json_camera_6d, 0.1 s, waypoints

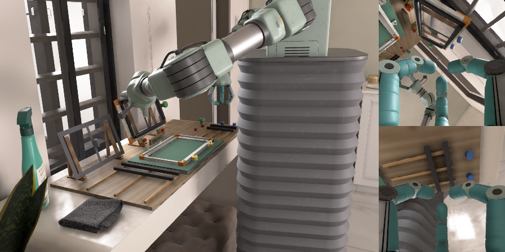R 145 -98 1617, 3 96 28, 93 -13 35, 24, tips 0 -20 133, 17 10 133, -17 10 132. L -171 -91 1238, -17 7 98, -96 -23 -15, 19, tips 0 18 133, 15 -9 133, -15 -9 132. Base. Camera 504, -3 -96 -28
{"right": {"position": [0.145, -0.098, 1.617], "rotation": [-0.369, -0.249, 0.895, 0.929, -0.133, 0.346], "gripper": 0.024, "thumb": [0.000, -0.020, 0.133], "index": [0.017, 0.010, 0.133], "middle": [-0.017, 0.010, 0.132]}, "left": {"position": [-0.171, -0.091, 1.238], "rotation": [-0.210, 0.972, -0.110, -0.963, -0.225, -0.150], "gripper": 0.019, "thumb": [0.000, 0.018, 0.133], "index": [0.015, -0.009, 0.133], "middle": [-0.015, -0.009, 0.132]}, "base": [0.000, 0.000, 0.000]}

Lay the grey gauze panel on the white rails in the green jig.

{"right": {"position": [0.145, -0.098, 1.616], "rotation": [-0.369, -0.249, 0.895, 0.929, -0.134, 0.346], "gripper": 0.024, "thumb": [0.000, -0.020, 0.133], "index": [0.018, 0.010, 0.133], "middle": [-0.017, 0.008, 0.132]}, "left": {"position": [-0.259, -0.050, 1.250], "rotation": [0.090, 0.994, 0.061, -0.789, 0.109, -0.604], "gripper": 0.020, "thumb": [0.000, 0.019, 0.133], "index": [0.015, -0.009, 0.133], "middle": [-0.015, -0.010, 0.132]}, "base": [0.000, 0.000, 0.001]}
